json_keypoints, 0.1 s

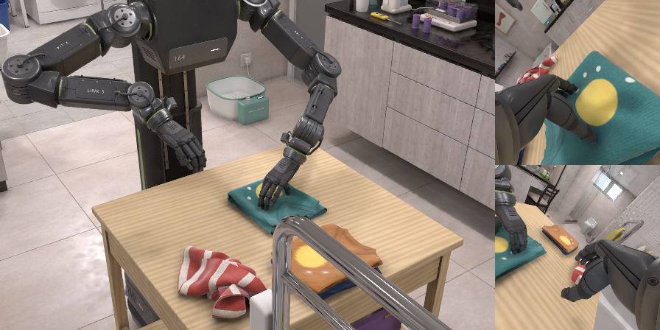R 449 -215 1001, 22 15 -96, 94 24 26, 57, tips 12 4 104, 18 74 105, 3 74 105, -11 75 102, -23 76 91. L 494 8 841, 0 -3 -100, -10 99 -3, 81, tips 12 9 104, 18 -89 104, 4 -90 104, -11 -90 102, -23 -85 87. Base. Camera 1649 -850 1776, -72 48 -50, 56 83 -1
{"right": {"points": [421.9, -233.6, 1116.8, 412.6, -224.4, 991.4, 485.1, -205.9, 1011.3], "thumb": [12.5, 4.3, 104.3], "index": [18.0, 74.2, 105.0], "middle": [3.1, 74.4, 104.9], "ring": [-10.8, 75.1, 102.4], "little": [-22.9, 75.7, 91.5]}, "left": {"points": [494.0, 11.0, 960.5, 489.1, 57.7, 839.2, 499.7, -42.3, 841.9], "thumb": [11.9, 9.0, 103.7], "index": [18.0, -88.7, 104.4], "middle": [4.0, -89.6, 104.5], "ring": [-10.9, -90.3, 102.0], "little": [-23.2, -85.5, 87.1]}, "base": [0.0, 0.0, 0.000]}

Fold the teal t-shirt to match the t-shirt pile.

{"right": {"points": [422.2, -233.1, 1116.9, 412.7, -224.1, 991.4, 485.7, -205.5, 1011.4], "thumb": [12.5, 4.0, 104.2], "index": [18.0, 74.4, 105.0], "middle": [3.2, 74.6, 104.9], "ring": [-10.7, 75.3, 102.4], "little": [-22.9, 76.5, 91.5]}, "left": {"points": [494.0, 21.6, 957.8, 484.8, 66.4, 836.2, 504.0, -31.8, 839.7], "thumb": [14.3, 11.0, 103.7], "index": [17.2, -89.4, 104.4], "middle": [4.1, -89.2, 104.4], "ring": [-10.8, -90.2, 102.1], "little": [-23.8, -87.1, 86.3]}, "base": [0.2, 0.0, 0.000]}
